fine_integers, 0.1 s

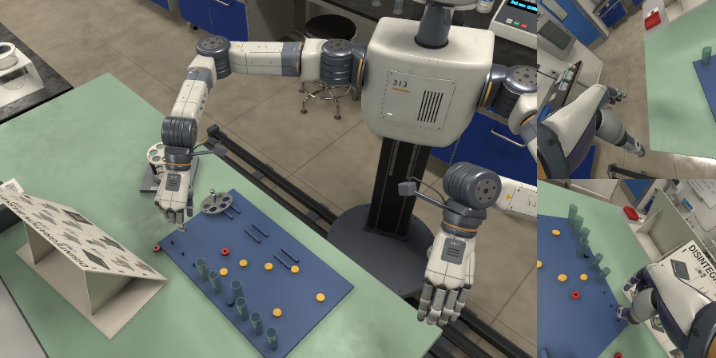R 567 -461 147, 3 1 -100, 99 16 3, 19, tips 15 23 124, 16 69 125, 6 43 73, -10 40 66, -21 39 59. L 608 112 231, 0 0 -100, -100 0 0, 96, tips 15 12 123, 21 -106 124, 4 -106 125, -13 -107 122, -28 -104 102. Base. Camera 1084 14 1008, -61 -28 -74, -37 93 -6
56666,-46058,14747,20189,23798,426,1877,1513,2261,12387,1568,6948,12489,589,4328,7349,-989,3990,6550,-2139,3873,5912,60844,11173,23051,-22226,22200,22,9600,1510,1199,12309,2107,-10566,12423,400,-10620,12530,-1252,-10689,12155,-2812,-10439,10221,0,0,0

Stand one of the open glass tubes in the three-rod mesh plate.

61282,-41741,13453,20088,23683,532,2056,1511,2150,12507,1466,7192,12507,580,4320,7435,-1035,3993,6596,-2120,3923,5944,60832,11195,22990,-22230,22209,7,9600,1510,1199,12309,2107,-10566,12423,400,-10620,12530,-1252,-10689,12155,-2812,-10439,10221,-1,-2,-4
